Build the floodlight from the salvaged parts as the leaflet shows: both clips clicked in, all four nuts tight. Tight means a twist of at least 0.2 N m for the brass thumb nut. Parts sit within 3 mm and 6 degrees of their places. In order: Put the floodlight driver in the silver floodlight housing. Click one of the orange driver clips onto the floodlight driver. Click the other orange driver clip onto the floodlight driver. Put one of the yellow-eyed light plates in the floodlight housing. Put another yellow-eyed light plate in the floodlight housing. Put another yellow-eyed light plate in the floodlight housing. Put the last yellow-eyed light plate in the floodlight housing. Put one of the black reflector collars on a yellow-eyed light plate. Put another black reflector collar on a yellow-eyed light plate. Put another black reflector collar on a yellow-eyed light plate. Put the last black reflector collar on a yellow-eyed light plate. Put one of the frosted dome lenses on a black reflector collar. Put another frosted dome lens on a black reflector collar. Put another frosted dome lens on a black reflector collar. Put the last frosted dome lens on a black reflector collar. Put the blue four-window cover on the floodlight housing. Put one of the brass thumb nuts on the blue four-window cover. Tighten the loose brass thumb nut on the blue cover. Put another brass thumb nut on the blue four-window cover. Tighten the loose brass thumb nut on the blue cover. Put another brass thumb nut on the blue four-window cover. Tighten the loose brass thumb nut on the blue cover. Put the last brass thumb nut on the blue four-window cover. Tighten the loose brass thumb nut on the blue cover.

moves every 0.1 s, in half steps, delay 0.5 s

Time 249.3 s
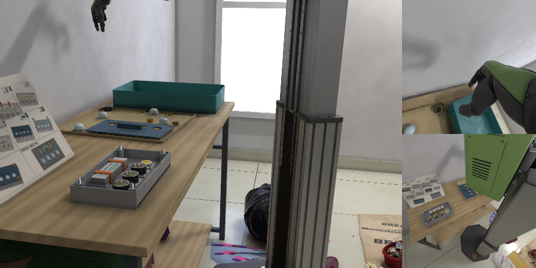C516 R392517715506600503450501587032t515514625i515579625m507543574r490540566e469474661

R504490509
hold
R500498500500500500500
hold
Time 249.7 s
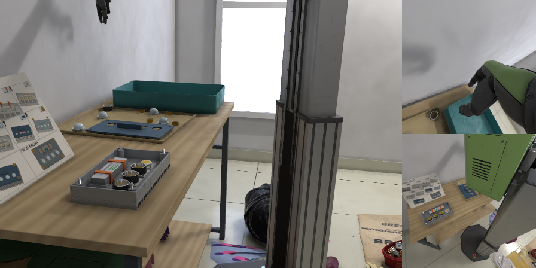C516 R394510723501600500456501590032t515514625i515579625m507543574r490540566e469467664

hold
R501500498
R501504498
R501510498e500510500
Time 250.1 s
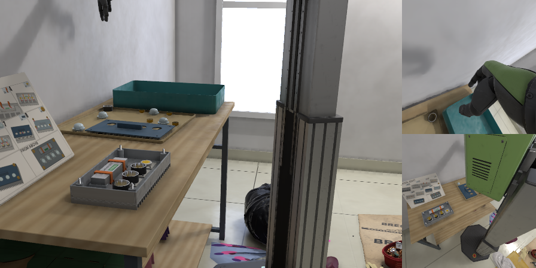C516 R394509724500600500457500590032t515514625i515579625m507543574r490540566e469467664

R500518500e500518500
R500524500e500526500
R500530500e500530500
R500536500e500536500
R501542498e500540500
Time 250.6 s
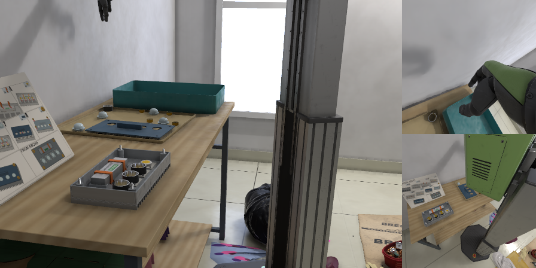C516 R394510724500600500457500590032t515514625i515579625m507543574r490540566e469467664

R499548497e498542499
R499548497e498540499
R500538500e500538500
R500536500e500538500
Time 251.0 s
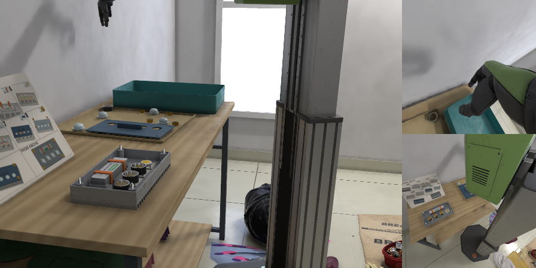C516 R394517725500600500457500590032t515514625i515579625m507543574r490540566e469474664

R500536500e500538500
R501538498e500538500
R500536500e500538500
R500538500e500540500
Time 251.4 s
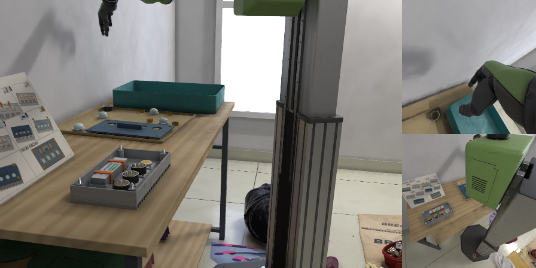C516 R394527724500600500457500590032t515514625i515579625m507543574r490540566e469483664

R500542500e500542500
R501540498e500540500
R501534498e500536500
R500534500e500536500
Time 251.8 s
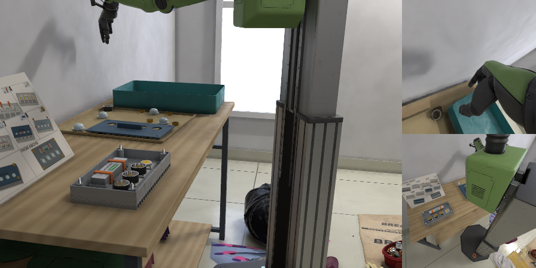C516 R394535724500600500457500590032t515514625i515579625m507543574r490540566e469491664

R500538500e500538500
R500538500e500538500
R500538500e500538500
R501538498e500538500
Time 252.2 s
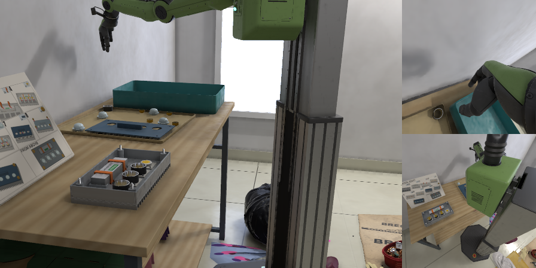C516 R394543724500600500457500590032t515514625i515579625m507543574r490540566e469499664

R501536498e500536500
R500532500e500534500
R500534500e500536500
R500536500e500538500
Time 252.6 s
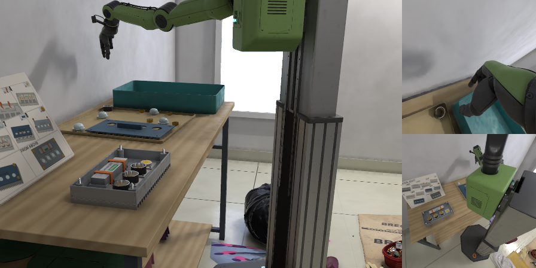C516 R394552724500600500457500590032t515514625i515579625m507543574r490540566e469508664

R501538498e500540500
R501538498e500538500
R500538500e500536500
R500538500e500536500
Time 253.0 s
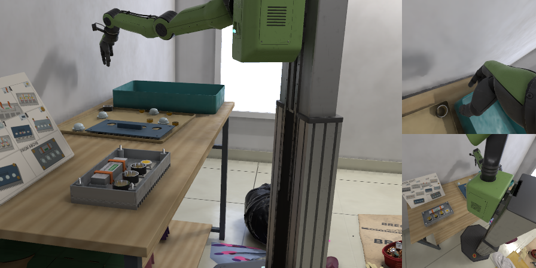C516 R394559724500600500457500590032t515514625i515579625m507543574r490540566e469515664

R500536500e500538500
R500538500e500540500
R500536500e500540500
R501540498e500540500
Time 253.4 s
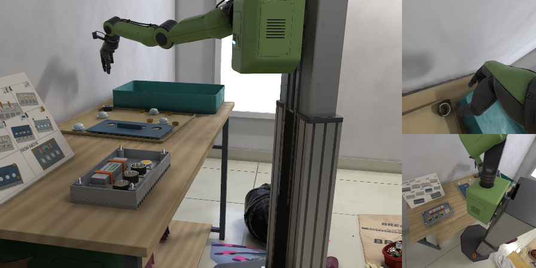C516 R394568724500600500457500590032t515514625i515579625m507543574r490540566e469524664

R501538498e500538500
R501538498e500538500
R500536500e500538500
R500536500e500538500
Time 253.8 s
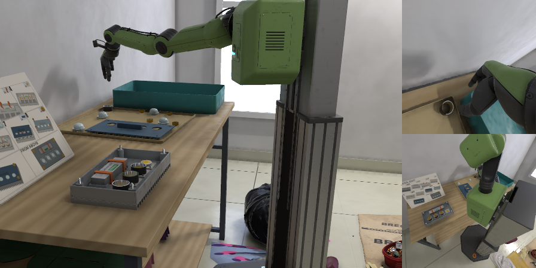C516 R394576724500600500457500590032t515514625i515579625m507543574r490540566e469532664

R500538500e500538500
R500538500e500538500
R500538500e500538500
R501538498e500538500
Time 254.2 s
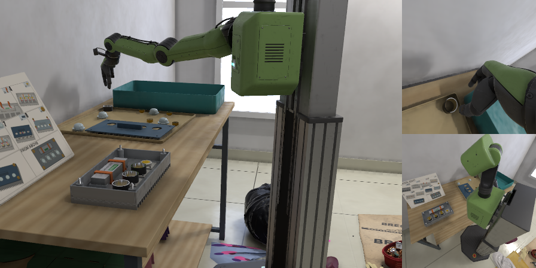C516 R394584724500600500457500590032t515514625i515579625m507543574r490540566e469540664

R501532498e500536500
R500526500e499534502
R500520500e499528502
R500512500e500518500
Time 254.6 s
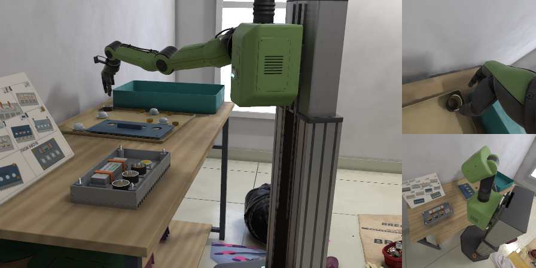C516 R394593724500600500457500590032t515514625i515579625m507543574r490540566e469549664

hold
hold
hold
hold
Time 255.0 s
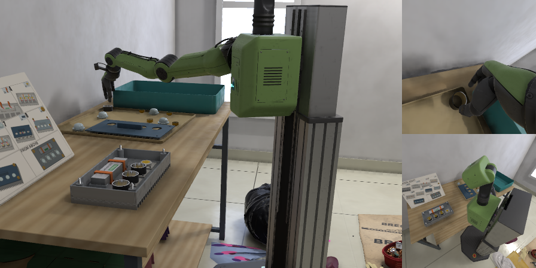C516 R394599724500600500457500590032t515514625i515579625m507543574r490540566e469556664

R498520495
R498534492
R498536495
R499528497
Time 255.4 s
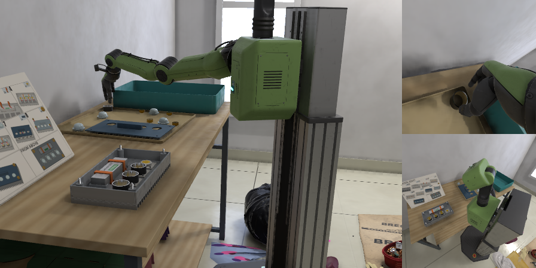C516 R394599724500600500457500590032t515514625i515579625m507543574r490540566e469557664

R501518498
R500512500
R500508500
hold
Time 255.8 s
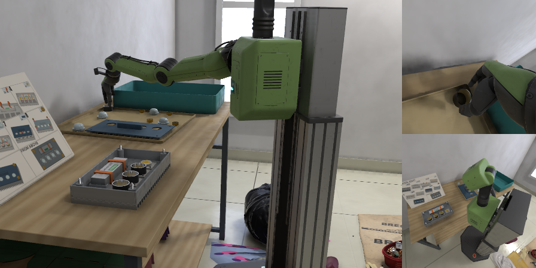C516 R394604724500600500457500590032t515514625i515579625m507543574r490540566e469559664

hold
hold
Rt500506500i500495500
hold
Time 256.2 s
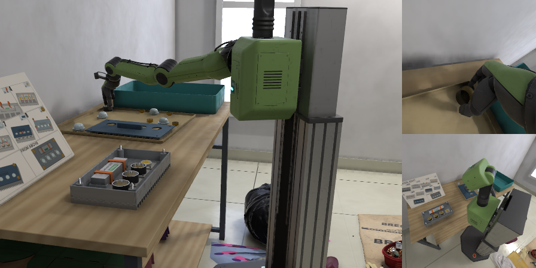C516 R394608723500600500457500590032t515514625i515579625m507543574r490540566e469559663

Ri500495500
Rt500505500i500495500
Rt500501500i500498500
Rt501506499i501494499m500500498r500500499
Rt501509498i501491498m500500497r500500497
Rm500500497
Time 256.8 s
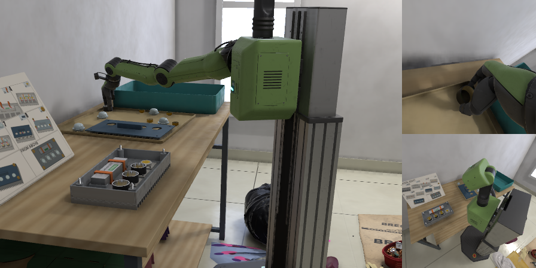C516 R394608723500600500457500590025t515519625i515575626m507543574r490540566e469559663

Rt500510498i501491498m500500497r500500497
Ri501491499m500500497r500500497
Rm500500497
Rm500500497r500500497
hold
R500496500i501490498m500500497r500501497
